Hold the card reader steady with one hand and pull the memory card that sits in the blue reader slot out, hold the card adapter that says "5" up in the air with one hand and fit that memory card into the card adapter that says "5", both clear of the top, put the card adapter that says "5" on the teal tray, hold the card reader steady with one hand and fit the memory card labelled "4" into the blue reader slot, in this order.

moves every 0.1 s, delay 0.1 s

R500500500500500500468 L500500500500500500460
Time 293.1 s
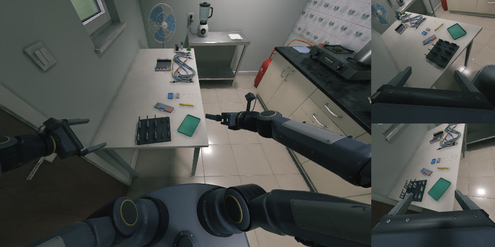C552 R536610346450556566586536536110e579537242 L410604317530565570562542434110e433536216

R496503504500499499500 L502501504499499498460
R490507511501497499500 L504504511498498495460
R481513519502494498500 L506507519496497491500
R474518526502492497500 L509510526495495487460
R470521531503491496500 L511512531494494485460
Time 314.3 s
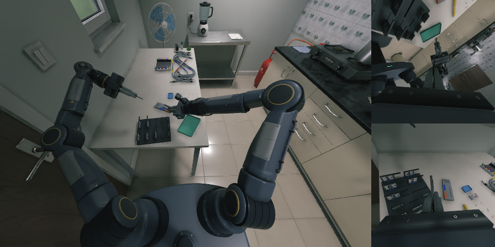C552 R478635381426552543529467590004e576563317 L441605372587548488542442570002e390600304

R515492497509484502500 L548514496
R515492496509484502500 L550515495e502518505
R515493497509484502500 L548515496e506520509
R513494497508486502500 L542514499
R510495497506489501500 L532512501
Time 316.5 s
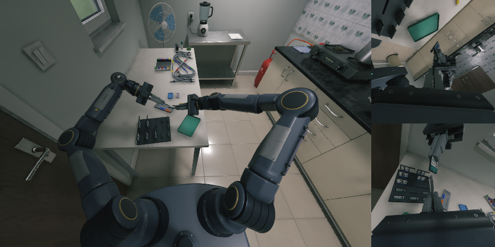C552 R487631379413543523498450587004e585567315 L471616372587548488542442570002e392608308

L502502497497489495500
L502501497496487494500
L501501497495485494500
L502502498495485493500
L502502498495486493500
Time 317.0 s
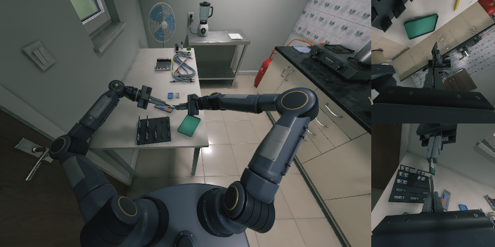C552 R487631379413543523498450587004e585567315 L472617371592539505519445582002e383613299

L501502498495488494500
L501501498497490496500
L501501498498493498500
L502501499499497499500
L503502501
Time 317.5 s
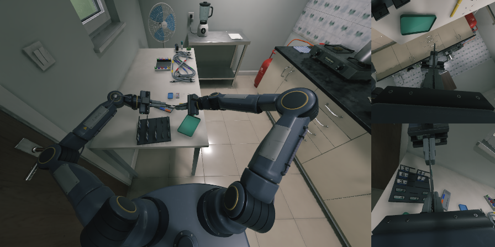C552 R487631379413543523498450587004e585568315 L473618371592533520499450587002e378615294

L504501500
L503499499
L501499499500502497500e503515503
L500500499501503493500e506527506
L499502500501504492500
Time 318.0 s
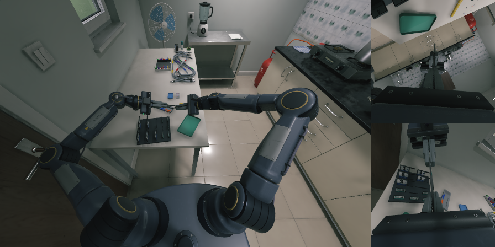C552 R487631379413543523498450587004e585568315 L474619371594530518499450587002e380621295

L499502500500504494500e507525504
hold
L501500499500501499500
R500499499501500501500
hold
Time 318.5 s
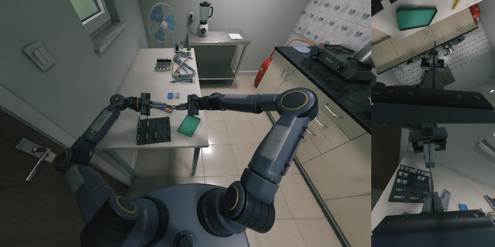C552 R487631379413543523498450586004e585568316 L473620371596522514499450587002e382628296

hold
hold
L503500501
L505501502501499501500
L505502501
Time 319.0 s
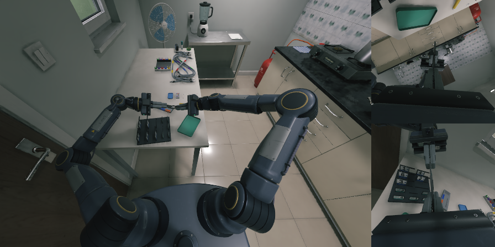C552 R487631379412542523499449586004e586568316 L475620372596523515499450586002e382627297

L503501500
hold
L501500498499500500500
L501500498500500500500
L501500498
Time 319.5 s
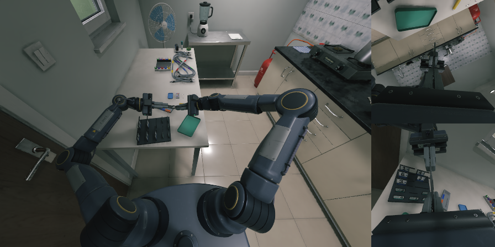C552 R487631379412542523499449586004e586568316 L475621372596523515498450586002e382628297

hold
L500499500
hold
L501498501
L501499500
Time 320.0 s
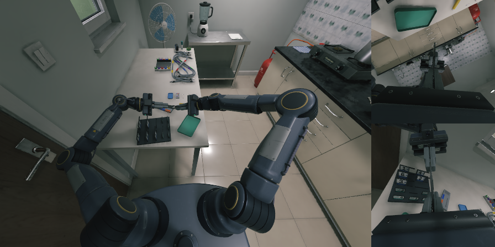C552 R487631379412542524499449586004e586568316 L476621373596523515499450586002e383627297

L501500499
hold
hold
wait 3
L502501500
L504502501
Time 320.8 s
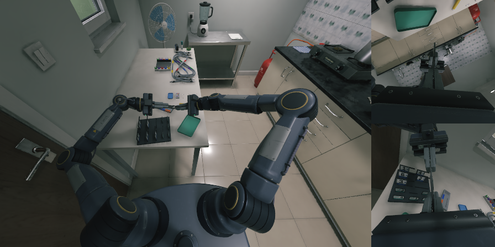C552 R487631379412542524499449586004e586568316 L476621373596523515498449586002e383628297

L506503501
L506503501
R499498498 L507504502
R498497497500499501500 L509505502500500501500
R497496497 L508505502
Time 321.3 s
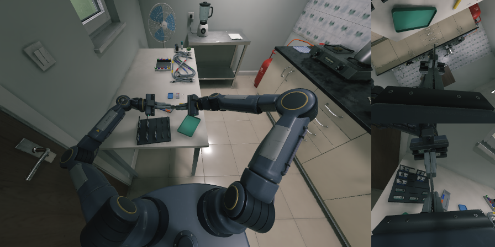C552 R487631379412542523499449586004e586569316 L479623374596523515499450586002e385628299

R495495496500499501500 L506505502
R493494495500498502500 L505504501500499501500
R493493494 L506505501
R493493494
hold
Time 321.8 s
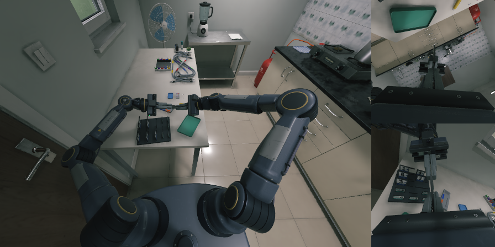C552 R487631379413542524499450586004e586568315 L480624374596522515498450586002e385629300

R494495495500498502500 L503503500
R497498497500499501500 L501501499500500501500
R500499498500499500500 L500500499
R501500499500500499500 L499499498
R502500500
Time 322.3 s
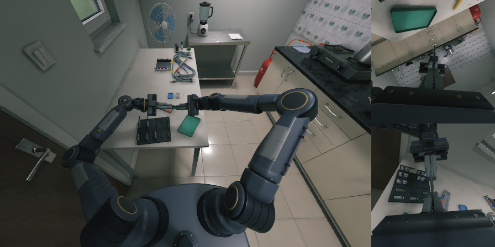C552 R486631379412542523498450586004e585568315 L480624374596523515498450586002e385629300

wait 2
R501500500
R501499499500500500500 L500499499500501500518
hold
L500499499
hold
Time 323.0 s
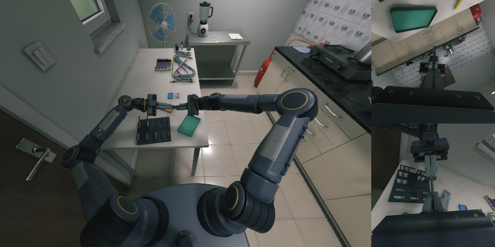C552 R487631379412543523498450586004e585568315 L480624374596523514499450587012e385629300

hold
hold
L499499499
L494498498
R500500499 L487495497
R502504499502498498500 L483491494501500501500
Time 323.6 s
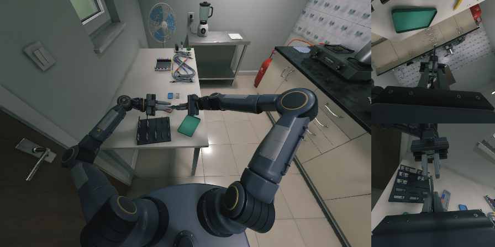C552 R487631379412542523498450586004e585568316 L477623374596523515499450586020e384628299

R506509500505494496500 L482490491501501502500
R510515501507491494500 L486496489503503506500
R512520502508489492500 L493504489506505511500
R513522501509487491500 L499509490508506515500
R514523501509486491500 L502511492508506516500
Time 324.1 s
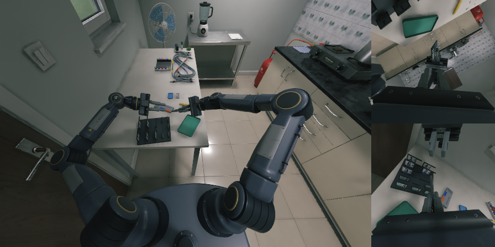C552 R492640380415551514477441577004e584571318 L471623369592536511512444582020e381621296

R514522502510487491500 L503512492507506515500
R514523502510487490500 L502512492508507515500
R514523501510487490500 L501513491508507516500
R514523502509487491500 L501512492508507516500
R514522502509487492500 L501511493508506515500
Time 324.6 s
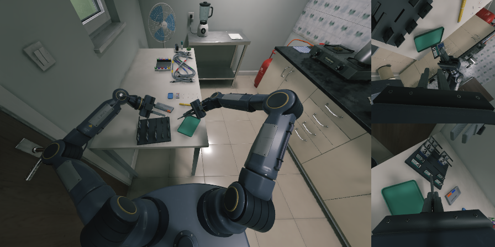C552 R499653381422563503450435557004e581575323 L472630365580560507539440570020e382611298

R513522502508488492500 L501512492508506516500
R509520501506493494500 L501512492508506516500e505485504
R504518500503497497500 L501512492508507516500
R501510499501499499500 L501511493507507515500
L501511493508506515500
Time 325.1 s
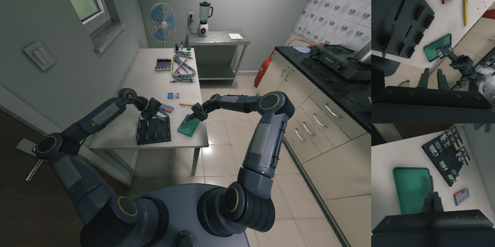C552 R503663382428569500438435544004e579579325 L473637362560579509563446555020e384602300

R500499499 L500510493508506515500
R500499499 L500510493508506515500
L500510494508507516500
L500510494507507516500
L500510494507506515500
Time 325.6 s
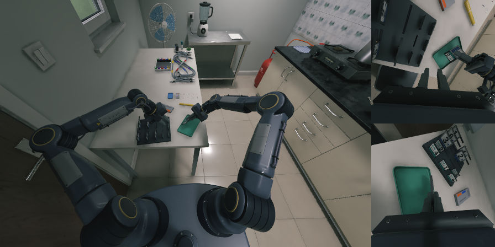C552 R503663382428570500438436544004e579579326 L473643359537592516583460539020e389592302

L500510494508506515500
L500510493508506515500
L500509493508506515500e514488507
L500509494508506515500e516490509
L500508494508507515500e518489509
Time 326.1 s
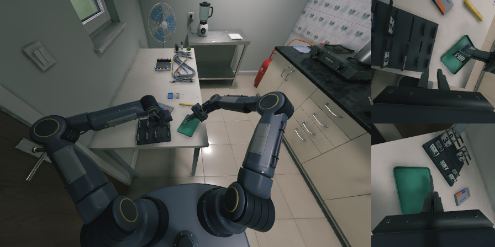C552 R503663382428570500438436544004e579579326 L473649356512595527595481524020e396584305

L500507494507506514500e517490508
L500507495506505513500
L500505496505504510500
L500503497504503507500
hold
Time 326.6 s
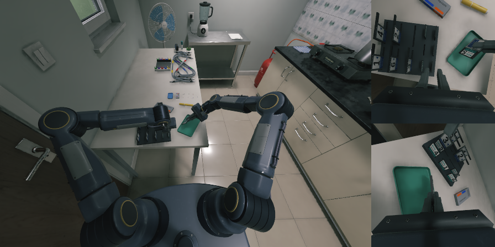C552 R503663382428570500438435544004e579579326 L472652354495593537599499514020e403580308

hold
hold
R500507499500499500500
R500515499
R501516499500499500500
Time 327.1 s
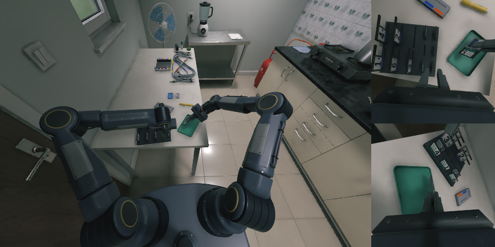C552 R503666382428569499437436544004e579581327 L473652354495593537599500514020e403579308

R501511499
R500505499
R500501500501500500518
hold
hold
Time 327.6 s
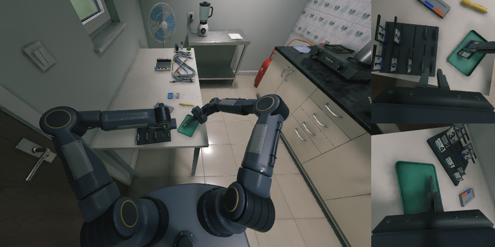C552 R503670382428569499437435543011e579584328 L473652354495593537599500514020e403579308

hold
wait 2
R500499498
R504499496
R508499494
R510499492
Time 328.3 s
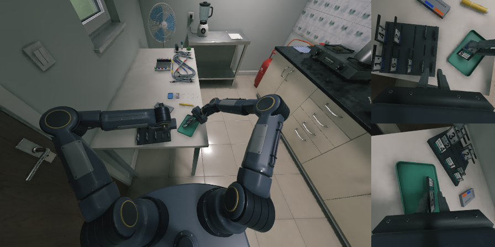C552 R504670381428569499437435543022e580583327 L473652354495593537599500514020e404579308

R510499492
R510499493
R509499493
R509499493
R508499493
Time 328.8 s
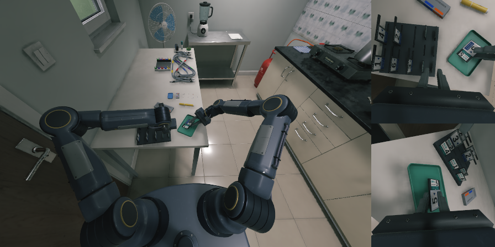C552 R510670378428569499437435543022e584581324 L473652354495593537599500514020e403579308

R505499496
Re503503500
R500499499
hold
R499498499 L500501499
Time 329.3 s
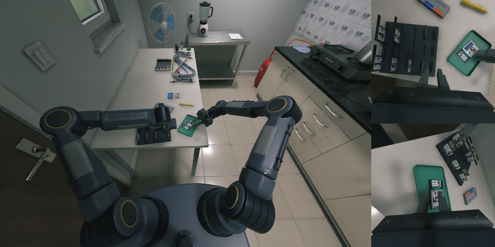C552 R511670377428569499437435543022e586581323 L473652354495593537599500514020e403580308

R499489499 L500508498
R498480500499501500540 L500515498
R493478505496505500540 L500516499
R486483512494509501540 L500514499
R481490516492512502540 L499508499
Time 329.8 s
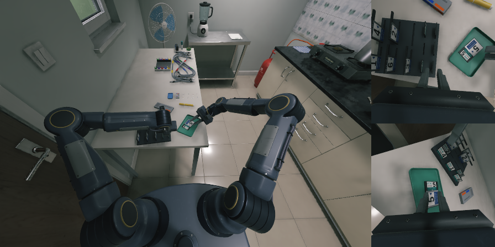C552 R509662378428569500440437549022e583577322 L473659354495593537599500514020e404583310

R479497517490514503540
R478499518490515503536
R479500518490515502500
R479499518490514502500
R478499518490515502500
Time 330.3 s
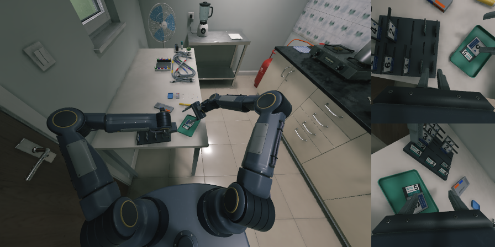C552 R498661388426567507458446573078e574579328 L473660354495593537599500514020e404583310

R479500518491515502500
R479500517491514502500
R480499517491514503500
R479499518490515503500
R480500518490515502500
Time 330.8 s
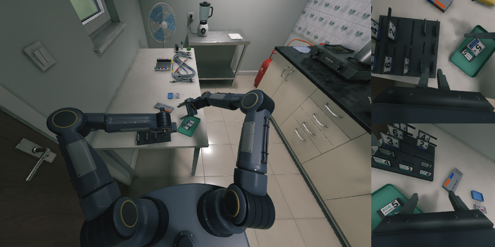C552 R487661398426565515483460590078e563582332 L473660354495593537599500514020e404583310

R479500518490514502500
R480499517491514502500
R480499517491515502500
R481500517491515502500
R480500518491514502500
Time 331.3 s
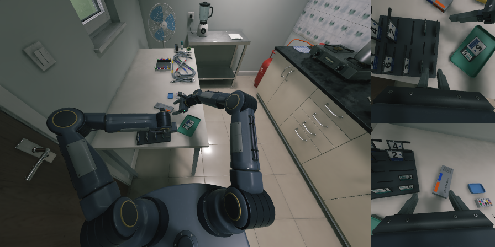C552 R476661408428566522510478597078e549585335 L473660354495593537599500514020e404583310

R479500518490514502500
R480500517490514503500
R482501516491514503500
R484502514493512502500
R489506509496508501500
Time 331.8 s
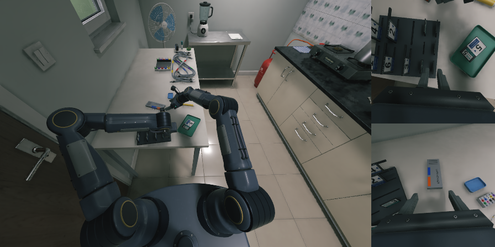C552 R465662418432567528535497594078e534592336 L473660354495593537599500514020e404583310

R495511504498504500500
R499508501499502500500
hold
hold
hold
